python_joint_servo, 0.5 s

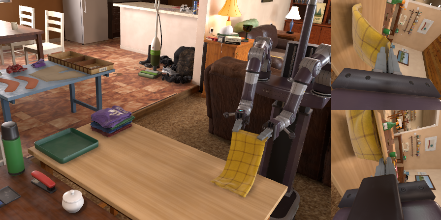R joints -12 38 51 78 -1 -61 -86, 619 -72 996, 94 20 -27, 28 -1 96, 6. L joints -13 32 64 66 0 -56 -86, 620 57 998, 94 -23 -26, 27 0 96, 7. Torso joints 794. Base. Camera 1971 453 1711, -75 -53 -40, -60 80 5
right.servo_j([-0.202, 0.660, 0.881, 1.363, -0.012, -1.061, -1.499])
right.gripper.move(0.006)
left.servo_j([-0.230, 0.551, 1.117, 1.143, -0.006, -0.976, -1.505])
left.gripper.move(0.007)
torso.move(0.794)
base.move(0.000, 0.000, 0.000)

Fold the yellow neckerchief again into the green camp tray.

right.servo_j([-0.201, 0.488, 0.797, 1.452, -0.019, -0.829, -1.480])
right.gripper.move(0.000)
left.servo_j([-0.213, 0.364, 1.040, 1.253, -0.015, -0.757, -1.493])
